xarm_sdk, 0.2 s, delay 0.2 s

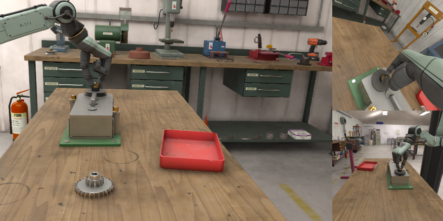R 478 -345 135, 0 0 -100, 74 -67 0, 2, tips 20 41 148, 21 71 150, 8 54 76, -13 52 68. Base. Camera -639 -775 364, 95 15 -26, 17 -98 6
arm.set_servo_cartesian([477.8, -344.9, 135.3, -180.0, 0.2, 47.7])
arm.set_gripper_position(16)
arm.move_thumb(20.2, 41.5, 148.4)
arm.move_index(21.3, 71.3, 149.9)
arm.move_middle(8.3, 54.1, 76.0)
arm.move_ring(-13.4, 51.8, 67.8)
base.move(0.0, 0.0, 0.0)

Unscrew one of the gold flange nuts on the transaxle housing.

arm.set_servo_cartesian([478.0, -345.2, 136.4, -180.1, 0.0, 76.8])
arm.set_gripper_position(0)
arm.move_thumb(22.1, 55.2, 144.4)
arm.move_index(23.4, 57.9, 145.8)
arm.move_middle(8.2, 54.0, 76.0)
arm.move_ring(-13.4, 51.2, 68.0)
base.move(0.2, 0.0, 0.0)
